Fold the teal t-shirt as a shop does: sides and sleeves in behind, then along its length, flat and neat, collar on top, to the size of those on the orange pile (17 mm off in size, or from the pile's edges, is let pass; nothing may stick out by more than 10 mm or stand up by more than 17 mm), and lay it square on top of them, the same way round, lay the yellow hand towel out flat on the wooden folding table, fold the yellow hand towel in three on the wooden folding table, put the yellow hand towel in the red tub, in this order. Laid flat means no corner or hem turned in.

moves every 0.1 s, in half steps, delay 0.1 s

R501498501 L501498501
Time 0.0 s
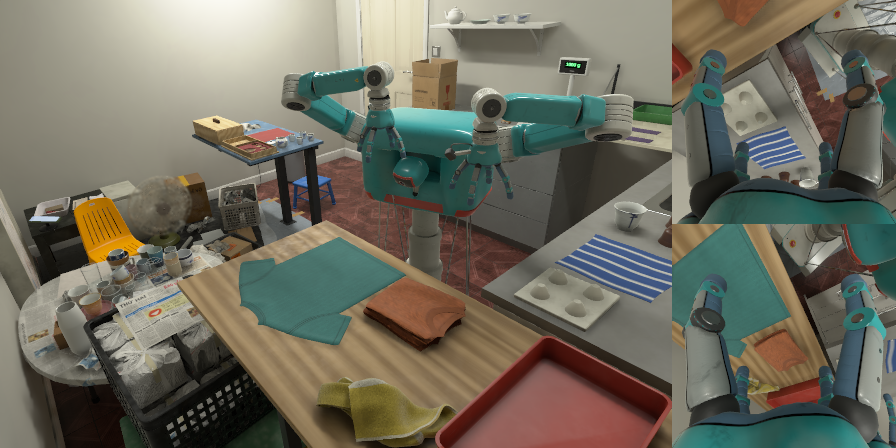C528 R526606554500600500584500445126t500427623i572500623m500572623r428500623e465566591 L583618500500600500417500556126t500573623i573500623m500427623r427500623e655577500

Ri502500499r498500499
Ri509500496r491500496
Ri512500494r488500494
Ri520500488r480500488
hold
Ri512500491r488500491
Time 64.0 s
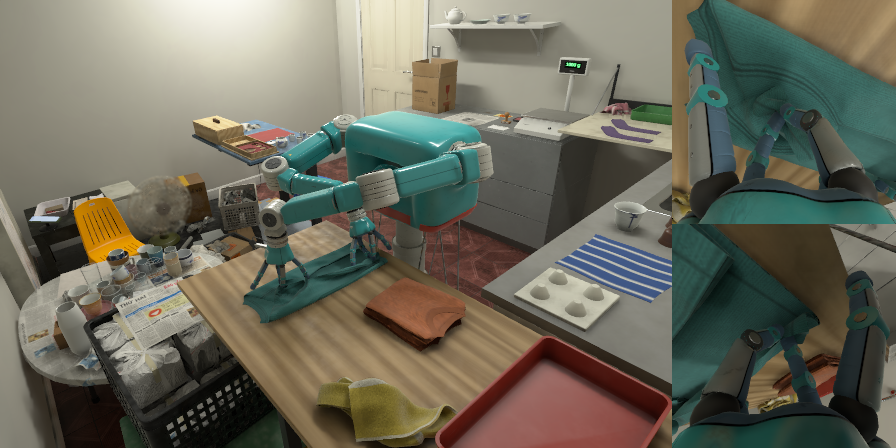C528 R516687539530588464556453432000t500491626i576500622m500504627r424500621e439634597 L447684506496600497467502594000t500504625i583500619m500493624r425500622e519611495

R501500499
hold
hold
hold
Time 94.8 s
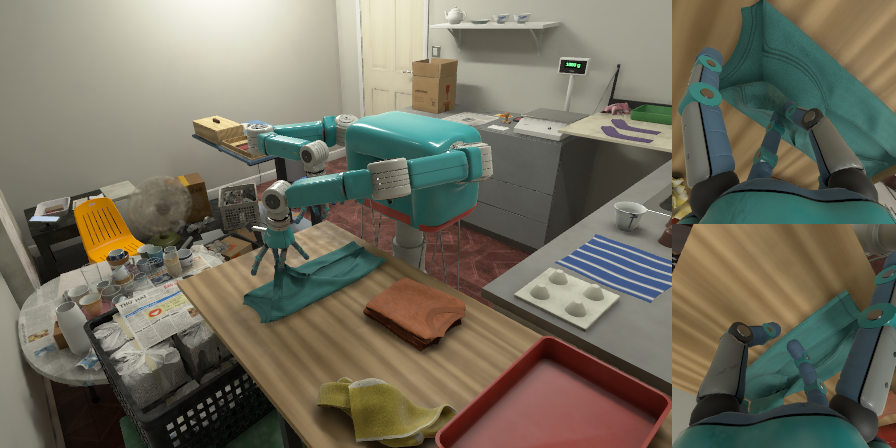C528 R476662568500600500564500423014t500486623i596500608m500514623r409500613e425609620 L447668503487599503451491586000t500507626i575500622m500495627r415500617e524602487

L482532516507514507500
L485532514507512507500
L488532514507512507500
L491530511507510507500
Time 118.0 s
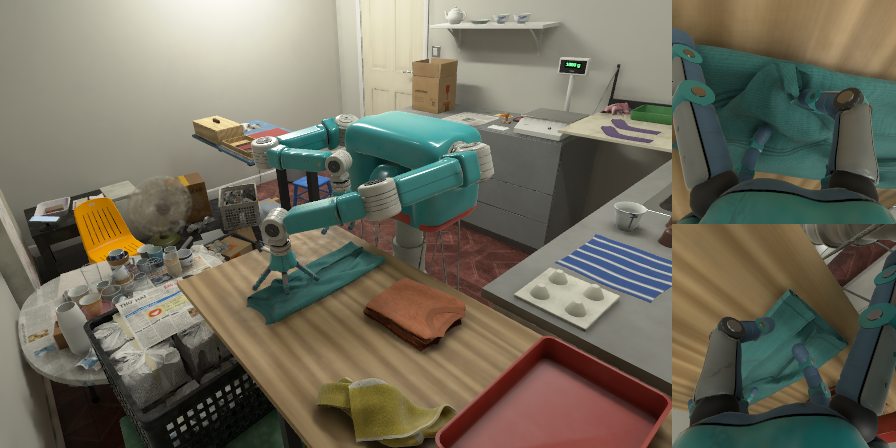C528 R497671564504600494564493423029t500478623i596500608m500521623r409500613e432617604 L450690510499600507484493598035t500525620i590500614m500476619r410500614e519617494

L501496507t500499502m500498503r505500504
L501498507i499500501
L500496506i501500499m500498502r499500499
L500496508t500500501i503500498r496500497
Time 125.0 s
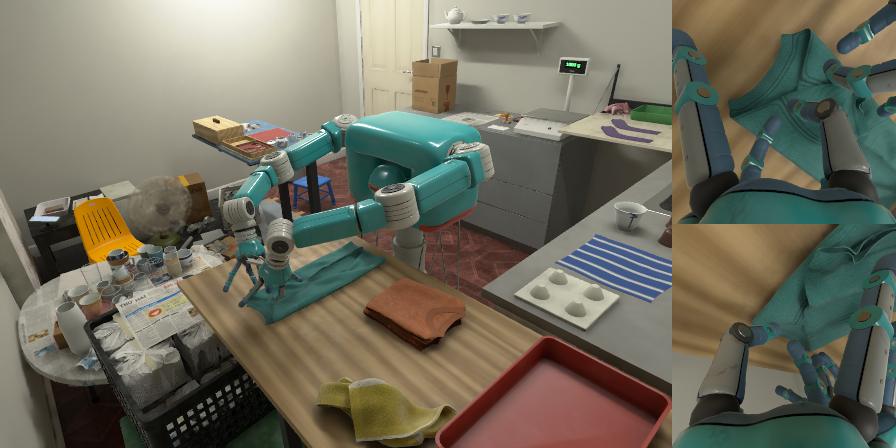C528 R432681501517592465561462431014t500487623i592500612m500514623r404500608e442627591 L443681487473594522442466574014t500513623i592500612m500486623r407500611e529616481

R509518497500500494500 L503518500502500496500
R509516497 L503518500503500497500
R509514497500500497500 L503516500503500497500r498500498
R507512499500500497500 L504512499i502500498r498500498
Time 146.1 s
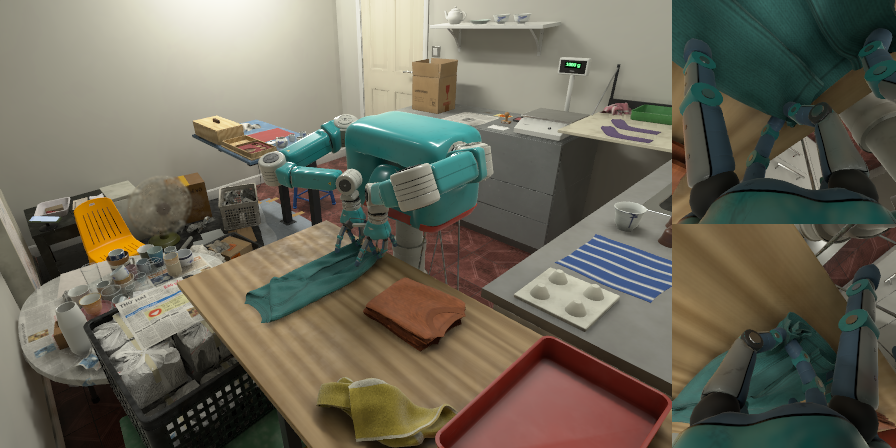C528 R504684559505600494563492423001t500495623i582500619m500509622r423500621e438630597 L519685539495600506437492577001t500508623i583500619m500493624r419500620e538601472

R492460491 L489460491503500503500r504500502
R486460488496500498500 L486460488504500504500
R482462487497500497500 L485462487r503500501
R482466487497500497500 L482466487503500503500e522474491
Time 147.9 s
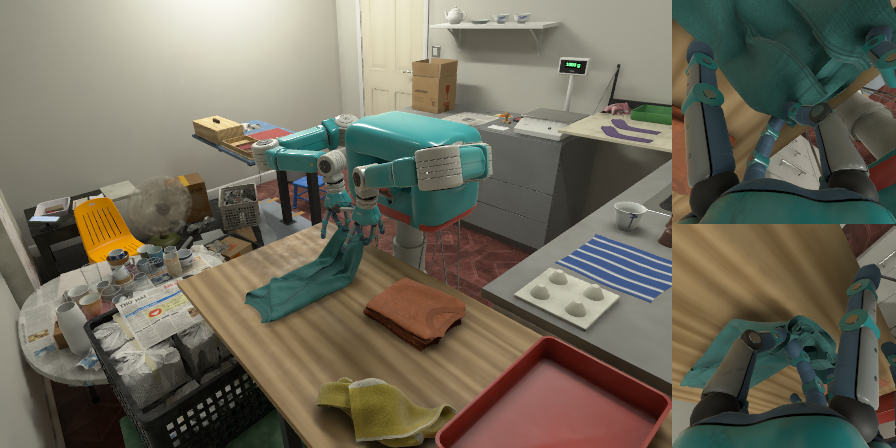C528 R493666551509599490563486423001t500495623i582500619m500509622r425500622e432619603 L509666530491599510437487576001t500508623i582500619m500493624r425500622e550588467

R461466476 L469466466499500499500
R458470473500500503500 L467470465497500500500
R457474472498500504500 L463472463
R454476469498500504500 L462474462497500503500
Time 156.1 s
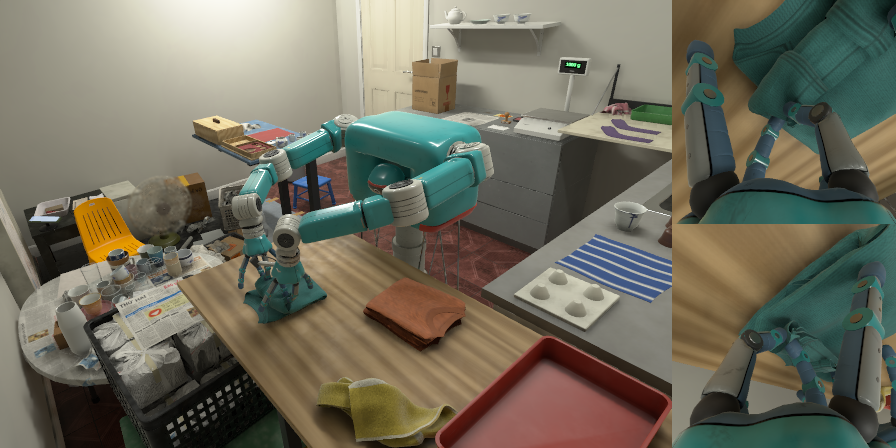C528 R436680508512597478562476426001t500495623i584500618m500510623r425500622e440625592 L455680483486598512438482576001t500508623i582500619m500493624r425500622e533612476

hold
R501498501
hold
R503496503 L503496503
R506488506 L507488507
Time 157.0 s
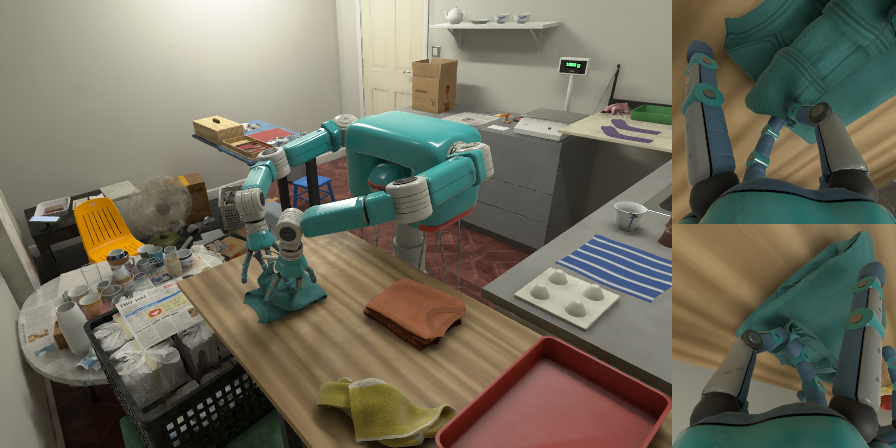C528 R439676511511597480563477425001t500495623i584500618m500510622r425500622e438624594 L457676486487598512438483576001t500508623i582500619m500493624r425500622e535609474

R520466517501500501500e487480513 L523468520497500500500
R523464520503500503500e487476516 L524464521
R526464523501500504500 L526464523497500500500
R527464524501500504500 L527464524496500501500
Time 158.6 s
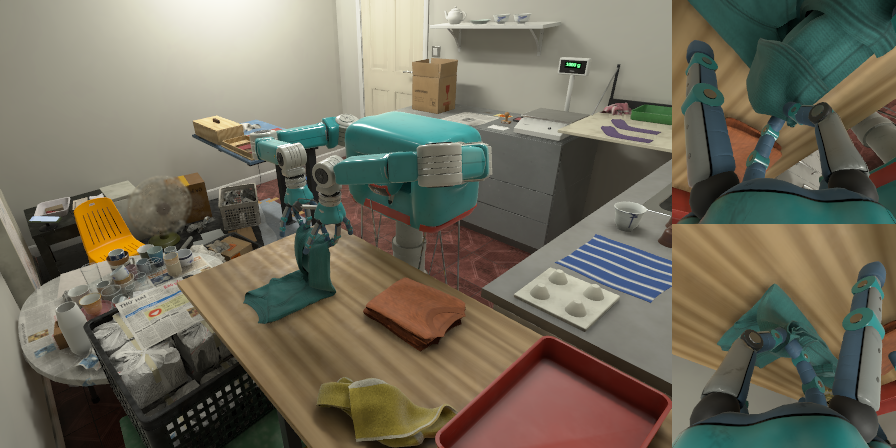C528 R468653536507599491563488423001t500495623i584500618m500510622r425500622e431610605 L487653511493599508437489577001t500508623i582500619m500493624r425500622e551586468

R545494537 L545496539
R545498537501500499500 L547498538
R547500538 L547500538
R545498537 L545498537
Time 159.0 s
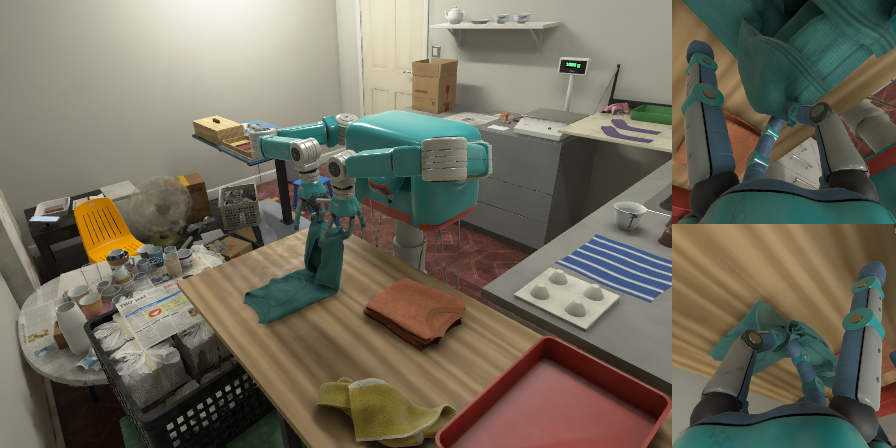C528 R477653543507599492563489423001t500495623i584500618m500510622r425500622e430609606 L495653518493599509437489577001t500508623i582500619m500493624r425500622e553584467

R545500537 L545500537
R545500537 L543502537
R544502535 L541502535
R541504532 L540504534
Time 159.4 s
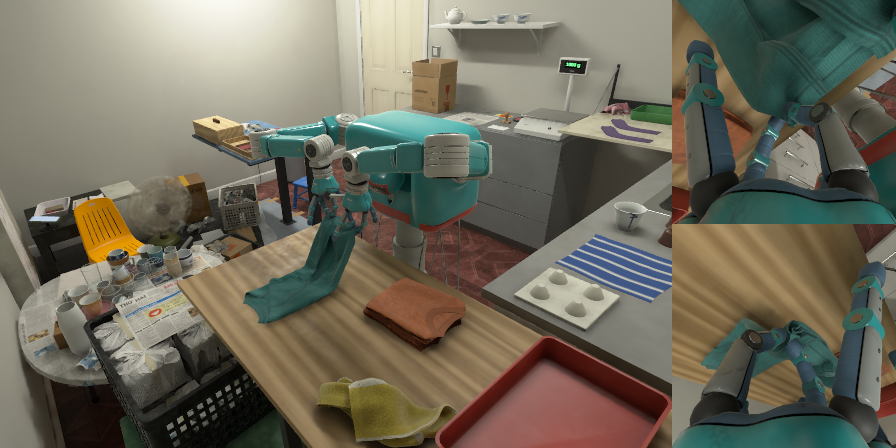C528 R486653551507599492563489423001t500495623i584500618m500510622r425500622e430609606 L505654526493599509437489577001t500508623i582500619m500493624r425500622e554582467

R540506531 L538504532e497488508
R538506530 L537506531
R537506528 L537506528
R534506525 L534506525
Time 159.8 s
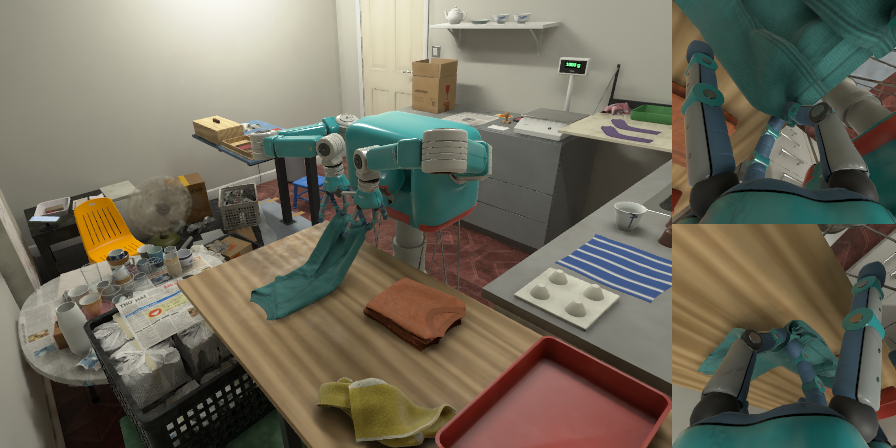C528 R495655558507599492563489423001t500495623i584500618m500509622r425500622e432610603 L514656533494599509437489577001t500508623i582500619m500493624r425500622e552580469

R531506525 L530508524
R527506521 L526508523
R524506518 L521506518
R514504511 L514502511
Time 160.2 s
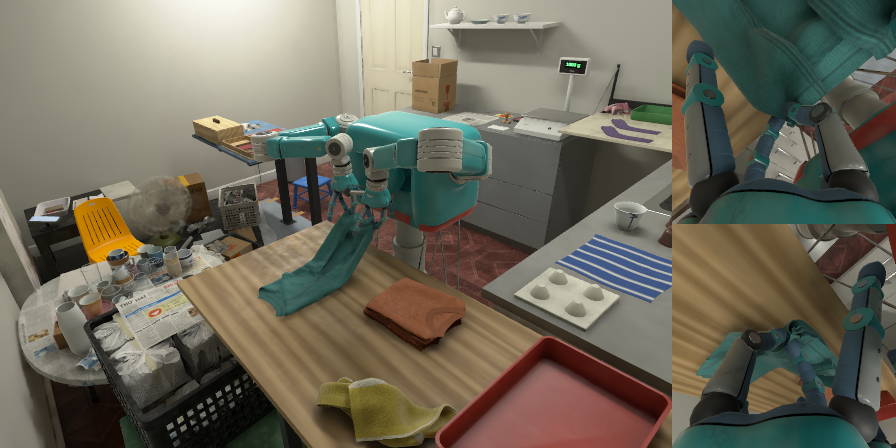C528 R501657563507599492563489423001t500495623i584500618m500509622r425500622e433611601 L519658538494599509437489577001t500508623i582500619m500493624r425500622e550580470

L507500504
hold
hold
hold
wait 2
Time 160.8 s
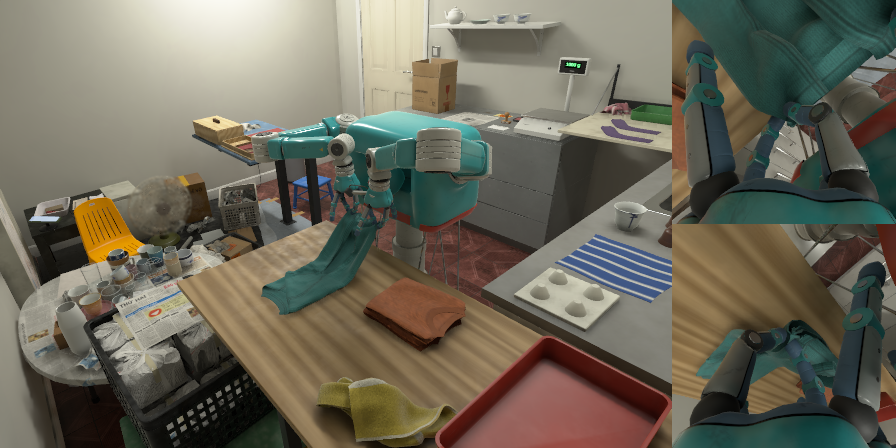C528 R501658563507599492563489423001t500495623i584500618m500509622r425500622e433611601 L520658538494599509437489577001t500508623i582500619m500493624r425500622e550580471

R492492494 L492492494
R483486486 L483486486
R476484482501500499500 L476484479501500499500
R473484479 L472482477
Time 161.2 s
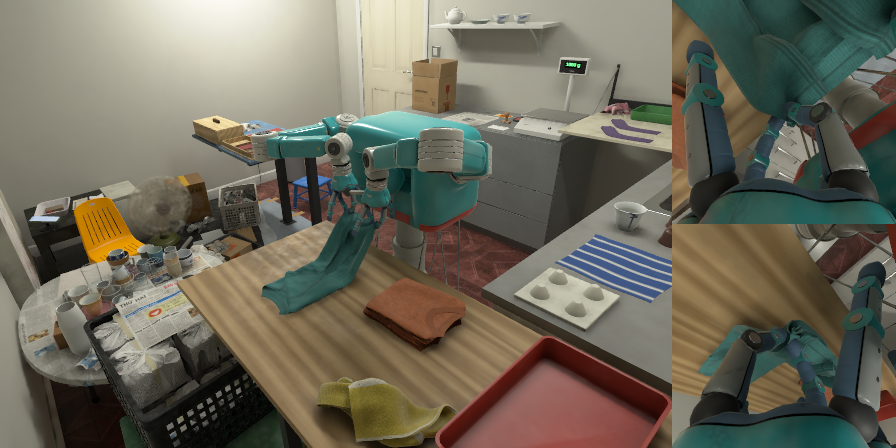C528 R499656561508599492563489423001t500495623i584500618m500509622r425500622e432611602 L517657536494599509437489577001t500508623i582500619m500493624r425500622e551580470

R469484475501500499500 L469482475500500497500
R467484473501500499500 L467484473501498496500
R465484473503500497500 L466486472e507502496
R462486470 L463486469501500499500e506500497
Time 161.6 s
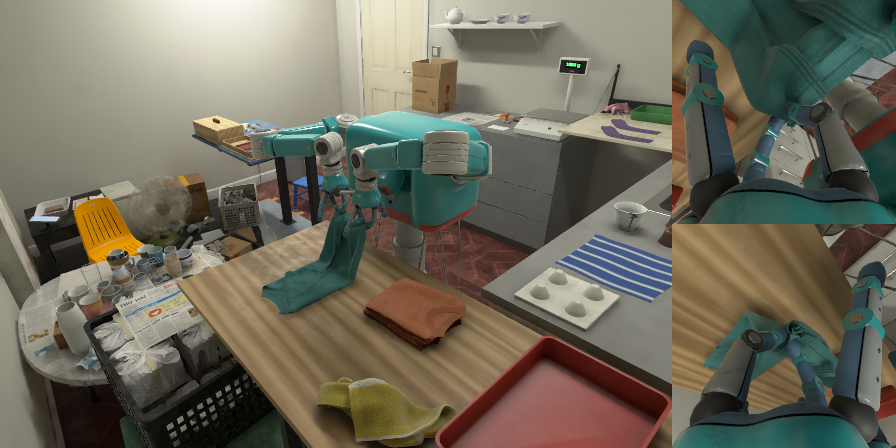C528 R491653555510599494563489423001t500495623i584500618m500509622r425500622e431609605 L509653530496599510436490576001t500508623i582500619m500493624r425500622e554581468

R460490469501500499500 L460488469501500499500
R460492469503502497500 L460492469503500497500
R459496468503502494500 L460496466504500496500
R459500468503500494500 L460500466506500494500
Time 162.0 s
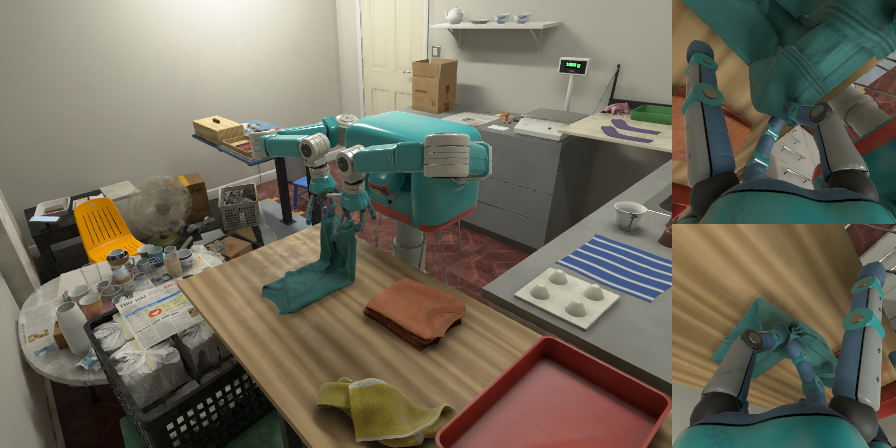C528 R483651548512599496562489422001t500495623i584500618m500509622r425500622e430609606 L502652523498599512436490576001t500508623i582500619m500493624r425500622e554582468

R457506466503500492500 L457504466506500494500
R459512465504500490500 L457510466507500496500
R457518466503500489500 L459516465508500494500
R459522468501500490500 L459520465507500493500
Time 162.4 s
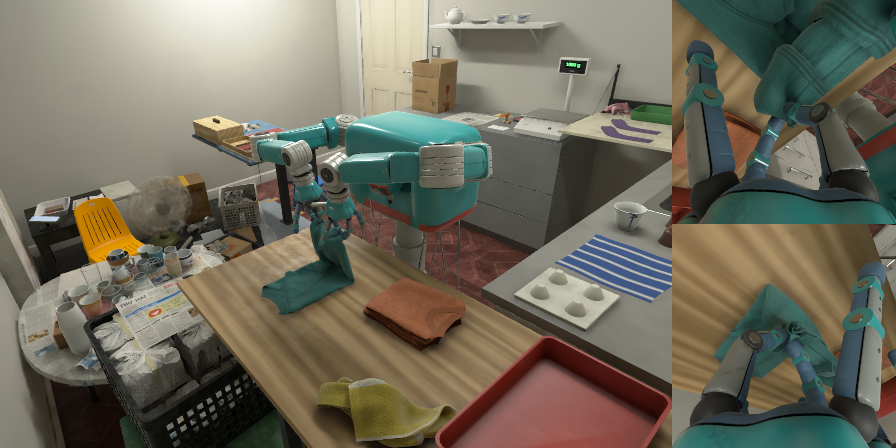C528 R473654540520598499561487422001t500495623i584500618m500510622r425500622e431613605 L491655515503598518436488576001t500508623i582500619m500493624r425500622e550589467

R460524469503502492500 L460524466507500493500
R462526470504502490500 L460526469508498494500
R465526473503500489500 L465526470508498494500
R467526473501500490500 L467524473507500496500
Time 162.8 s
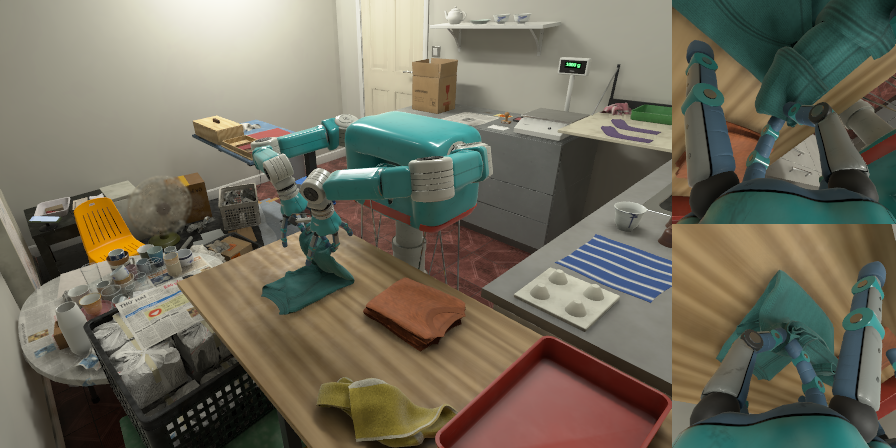C528 R464660533528596501560484421001t500495623i584500618m500510622r425500622e432618603 L483661508508597525434487574001t500508623i582500619m500493624r425500622e545596468

R467526476501502493500 L469526475506500494500
R472528477501502493500 L470528476506500494500
R473530479501502493500 L474530477506500497500
R476532482501502493500 L476532479506498497500
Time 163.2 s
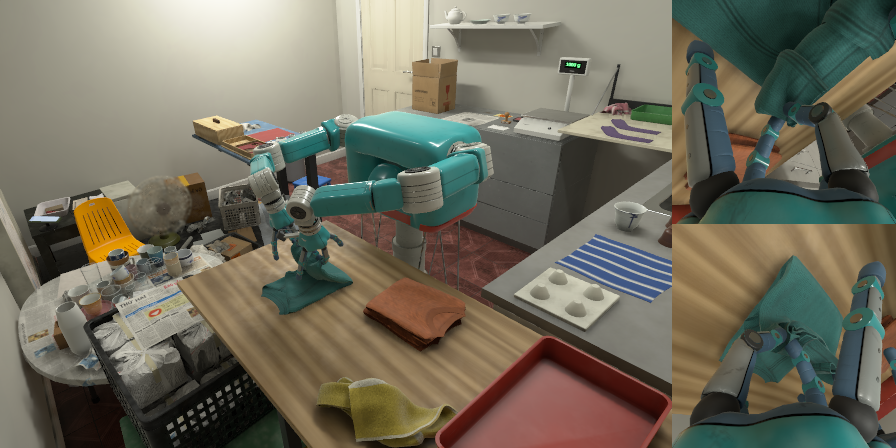C528 R458666528533594502558481421001t500495623i584500618m500510623r425500622e434621600 L477666503512595529434486574001t500508623i582500619m500493624r425500622e541602470

R477532483501502493500 L477532480506498497500
R480532483501500493500 L480532483506500497500
R483530486501500493500 L483530486504500496500
R486526489500502494500 L484526487503500497500
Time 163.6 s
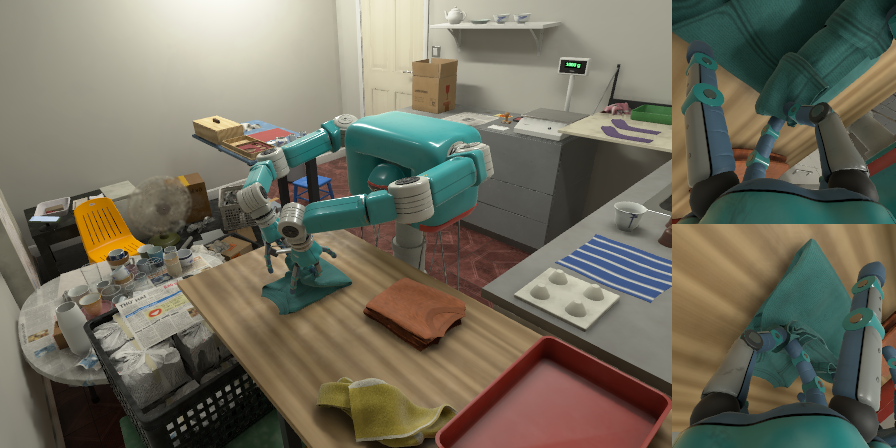C528 R453674524539592503556479420001t500495623i584500618m500510623r425500622e438626595 L472675498515593533433485573001t500508623i582500619m500493624r425500622e535610474

R487524490499502496500 L486524489503500497500
R489520492500500497500 L489520492
R496510496501500499500 L496510496
R500500500 L500500500501498501500
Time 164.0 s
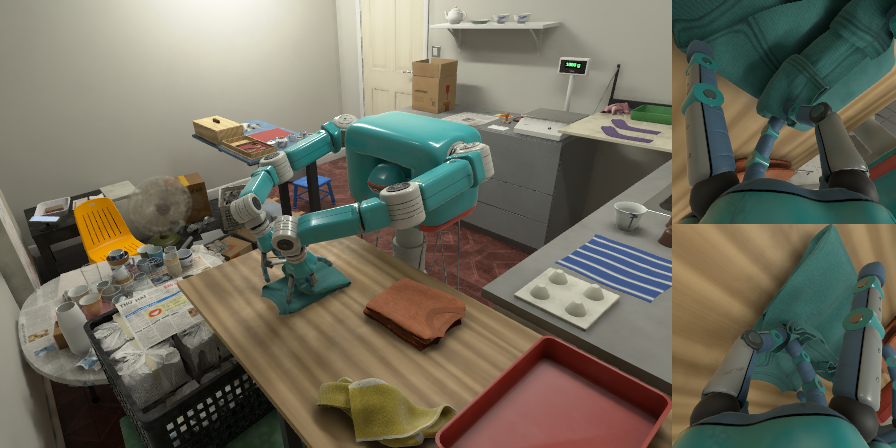C528 R450679522542591503555478420001t500495623i584500618m500510623r425500622e441628592 L469679496517592535433485572001t500508623i582500619m500493624r425500622e532614477

R501496501
L501498501500500500500
hold
hold
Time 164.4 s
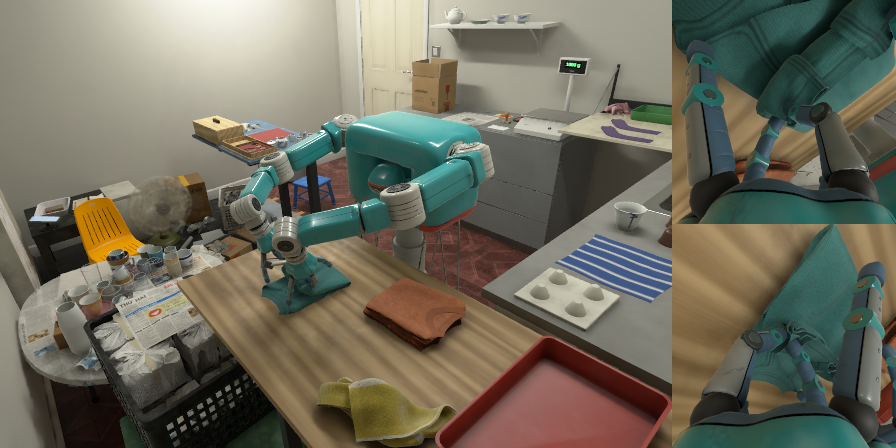C528 R450679522541591503555478420001t500495623i584500618m500510623r425500622e441628592 L469680497516592535433484572001t500508623i582500619m500493624r425500622e532615477

L501496501
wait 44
R499498499 L499496499499500501500
R497498497497500503500 L497496497497500503500
R494496497496500504500 L494496497497500506500
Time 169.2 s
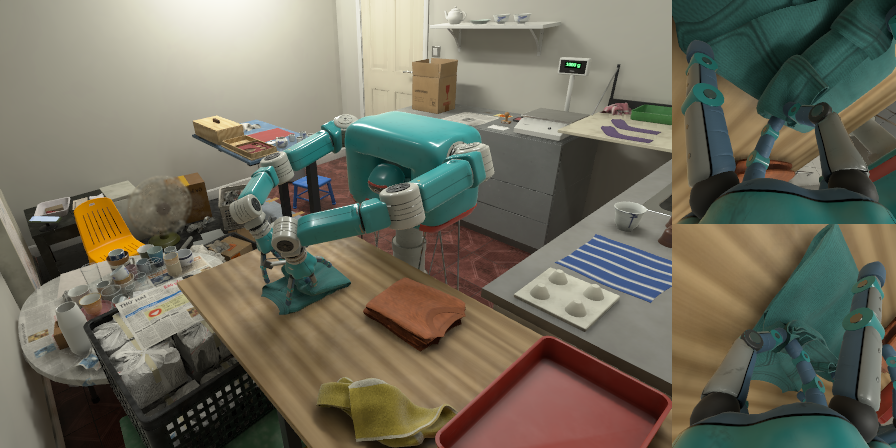C528 R450679521541591502555477420001t500495623i584500618m500510623r425500622e441627591 L468679496515593534433484572001t500508623i582500619m500493624r425500622e532614477

R492496497496500504500 L493496496497500506500
R492496494496500504500 L492496494496500504500
R493496493496500504500e500492497 L492496494496500504500
R494496494496500504500e499490499 L493496496497500506500
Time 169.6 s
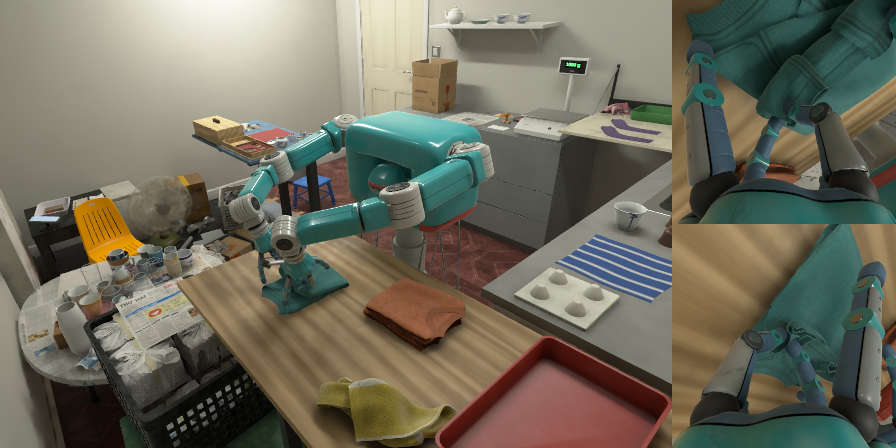C528 R448679520538592500556477420001t500495623i584500618m500510623r425500622e441626592 L466679495512594532433484573001t500508623i582500619m500493624r425500622e531614477

R496496496496500504500 L496496496497500506500
R499498499
hold
hold
hold
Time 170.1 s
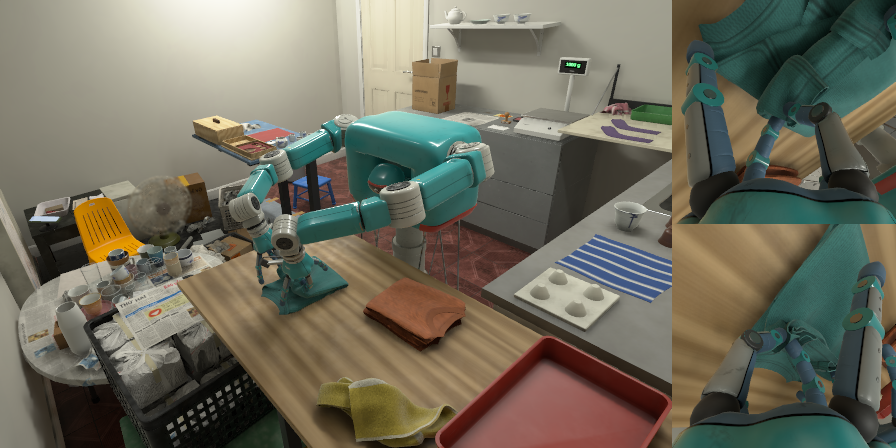C528 R447679519536593498556476421001t500495623i584500618m500510623r425500622e440626592 L466679494510595531434483573001t500508623i582500619m500493624r425500622e532613477

Rm500464468
R500496503t500518485i503500498m500471477r495500498 Lt500480485i503500498m500530473r495500498
Rt500500496i504500497m500491493r487500493 L500498500t500497495i509500493m500508490r488500494
R499496501t500486500i509500493m500509500r483500490 Lt500511500i510500493m500488498r485500491
Rt500484501m500514501r486500491 L501496499t500514501i509500494m500485499
Rt500484501m500516502r489500492 L501496499t500515502i508500493m500482501r489500492
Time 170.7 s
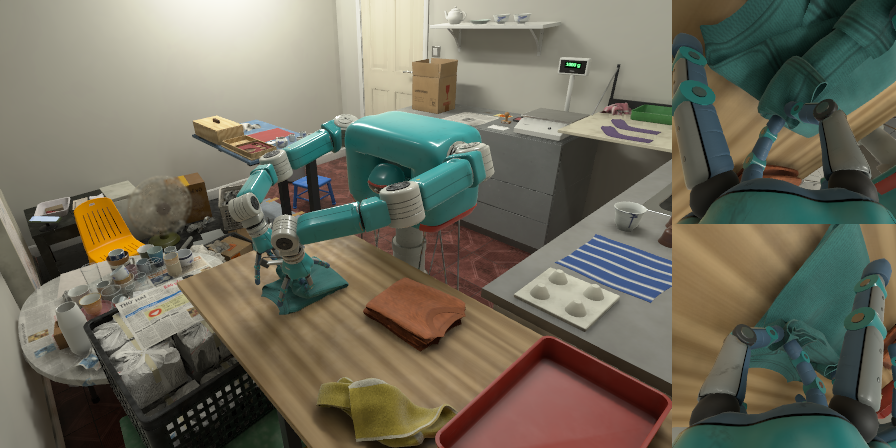C528 R447679519536593498556476421009t500488622i588500615m500511621r412500615e440626592 L465679494510595531434483573009t500513621i590500614m500491621r414500616e532614477

R501496501501500501500t500492501i505500496m500510502 L501496499t500507501m500490502r492500494
R499496501t500498500m500503501 L500496500497500500500t500502500i503500497m500496501r494500495
R496490499499500504500t500501500i503500497 L499490496496500501500t500499500i502500498m500500501
R493482496496500507500t500502500i503500497 L497484494496500504500
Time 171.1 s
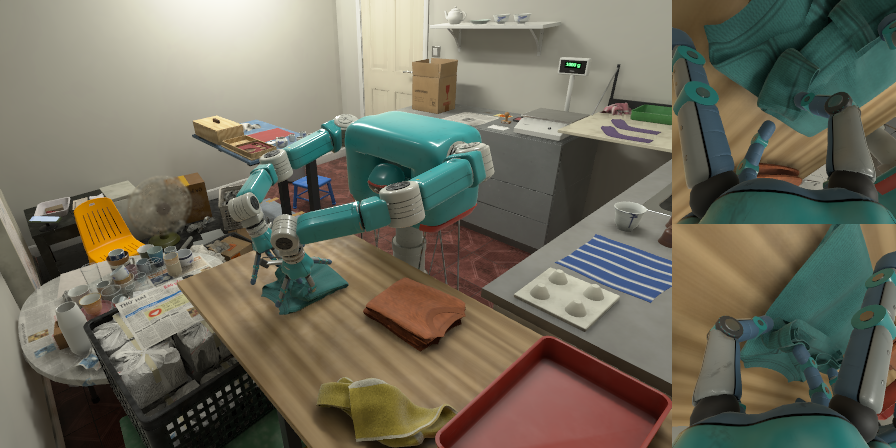C528 R446678519535594498557477421032t500477623i593500611m500523623r404500609e441625592 L465679493510595530434484573032t500523623i592500612m500477623r405500609e532613477

R490474496493500510500i503500497 L497476492494500508500i502500498
R490470499494498511500i502500498 L497474492493500510500i502500498
R492468503496498513500i502500498 L499470493492500509500i502500498
R496468507497500511500 L503468497490500507500
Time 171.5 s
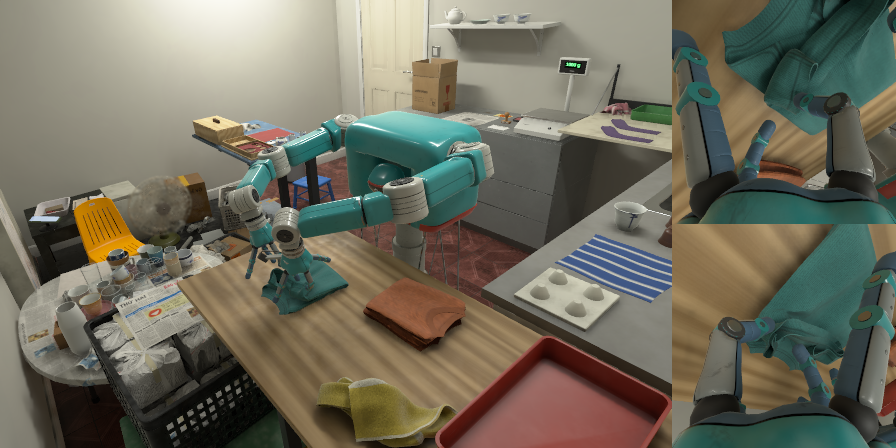C528 R444673518527596495559479422030t500478623i592500612m500522623r404500609e438621593 L464674491504597525435484574031t500522623i591500613m500478623r404500608e534609475

R499466516499500513500i502500498 L508466500490500507500e514464489
R504466521500498511500 L516468501490500504500i504500497
R507468527500498511500 L521468501492502503500
R511470531501500510500 L524468501492502503500
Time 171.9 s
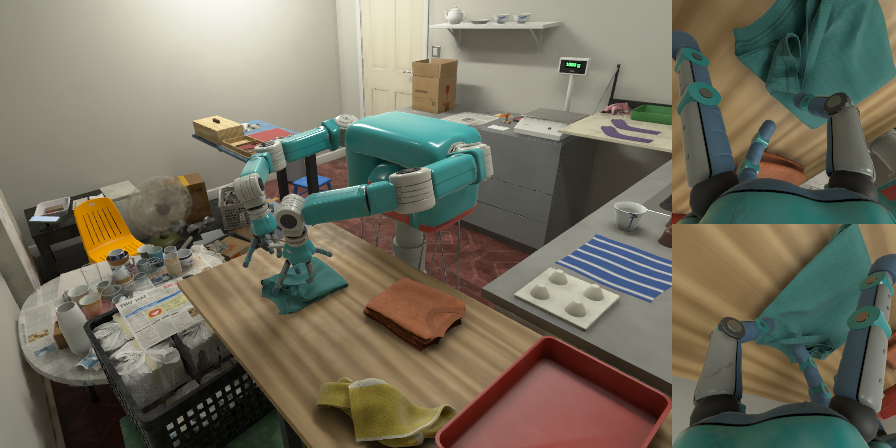C528 R444667521520598494561483423030t500478623i590500613m500522623r404500609e436619597 L466668491500598518436486575031t500522623i591500613m500478623r404500608e537603473

R514474534501500510500 L527470504492500503500i503500497
R516476535501500510500 L528472506493500504500i503500497
R516480535501498507500e485482530 L527476507494500503500i503500497
R514484528500498506500 L524480507496500501500i502500498
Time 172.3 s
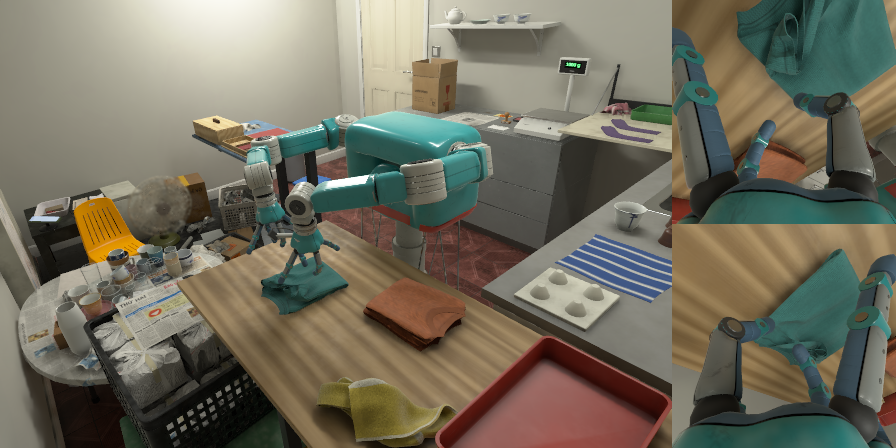C528 R446662529513599495562488422030t500478623i590500614m500522623r404500609e432615603 L471662491498599513436489576031t500522623i593500612m500478623r404500608e542597470

R509490517 L516488504
R504494507501500501500
Li502500498
Li504500496
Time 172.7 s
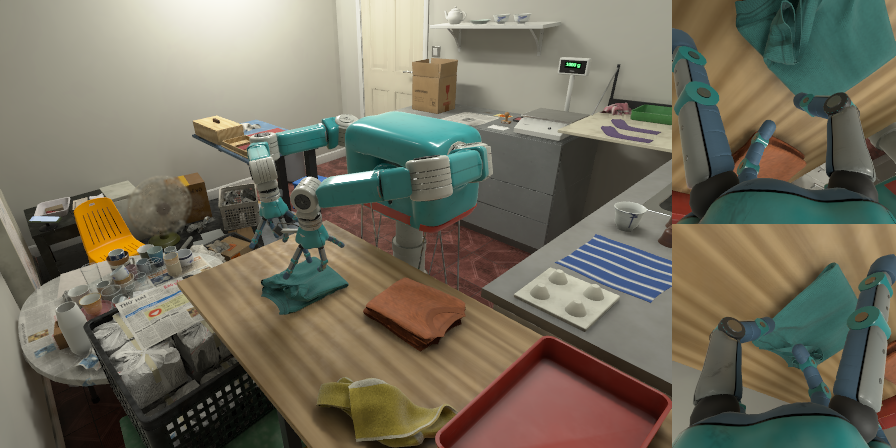C528 R447661532511599496563490423030t500478623i590500614m500522623r404500609e430613606 L474661492497599511436490576031t500522623i592500613m500478623r404500608e545594468

R504498501 L501498504t500496500m500505500
R513502501 L500500508497500500500
R521506501499500501500 L499506516t500496500m500505500
R530508501 L496510521496500499500t500496500m500506500
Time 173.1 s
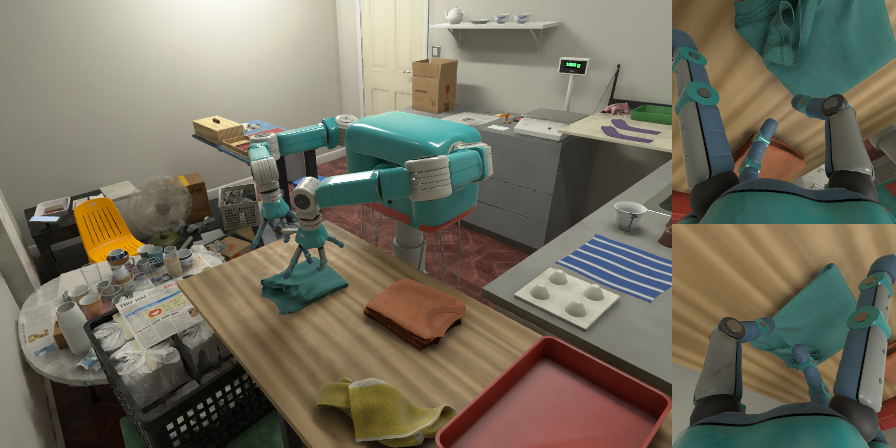C528 R449661532510599496563490423030t500478623i590500614m500522623r404500609e430613606 L473661493497599510436490576024t500519623i592500612m500481623r404500608e545594469

R534510503500500503500 L497512525496500499500t500496500
R537516503500500503500 L496516527494502500500t500497499m500505498r500500501
R540520503499500504500 L496520527493500499500t500491496i502500498m500514493r502500502
R538522501 L496524527493500499500t500498499i504500496m500504498r501500501
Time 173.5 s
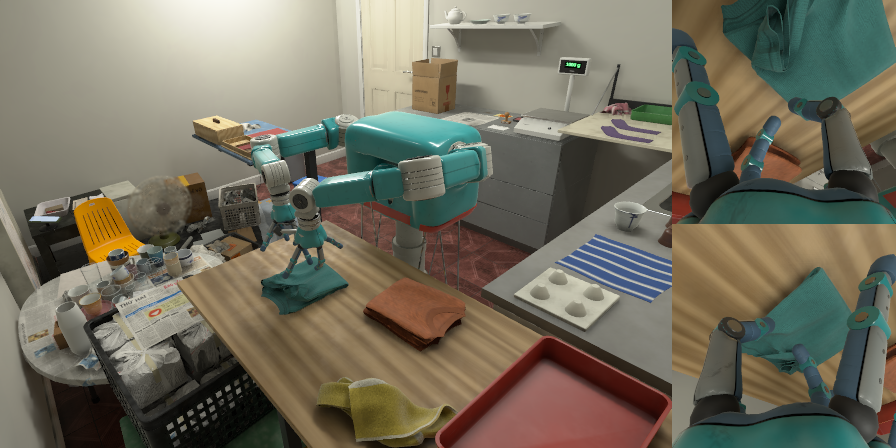C528 R457665532508600495563491423030t500478623i590500614m500522623r404500609e431616604 L472666499499600506436494577011t500513622i592500612m500489622r403500608e540595472

R535526501500500503500 L494524525493500499500t500495498i503500498m500508496r502500502
R533528499499500504500 L494528523493500499500t500494497i499500500m500509495r503500502
R528530497499500504500 L494530517493500499500t500503502i502500498m500494503r497500497
R523532497500500503500 L493530513i504500496m500491505r497500497
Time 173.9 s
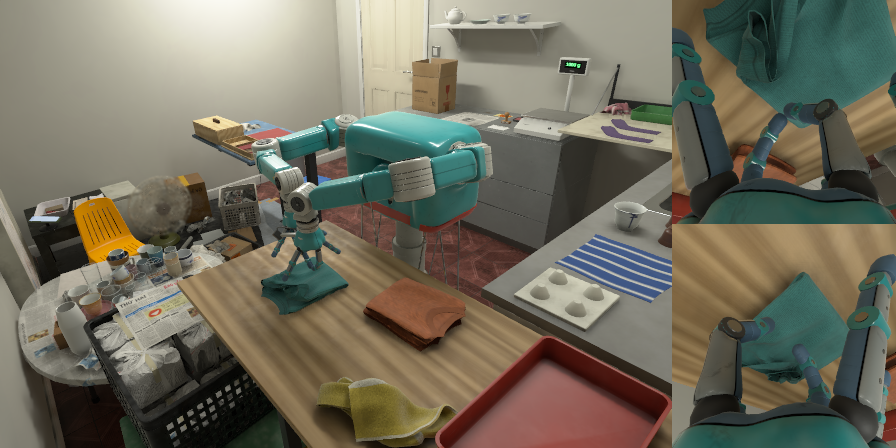C528 R463671532506600494563492423030t500478623i590500614m500522623r404500609e432618603 L471671503500600502436499577000t500508619i592500612m500497618r408500612e537597474

R520534497500500503500 L493532510497500500500i505500496
R516534496 L494534506
R511534497501500501500 L494534506
R508534497 L496532504
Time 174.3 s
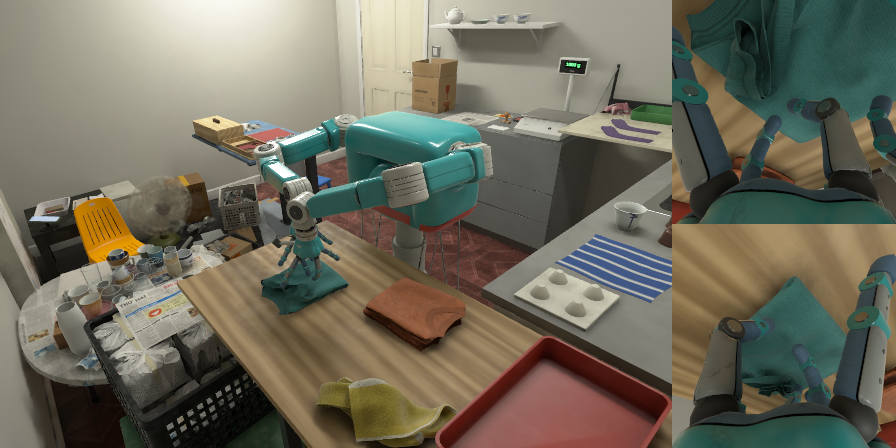C528 R467680531504600495563494423030t500478623i590500614m500522623r404500609e434623600 L469680504500600500436500577014t500514623i596500608m500487623r404500608e532602477

R508532497 L497530503
R507528499501500501500 L497526503
R506522500 L499520504
R503512500 L500510503
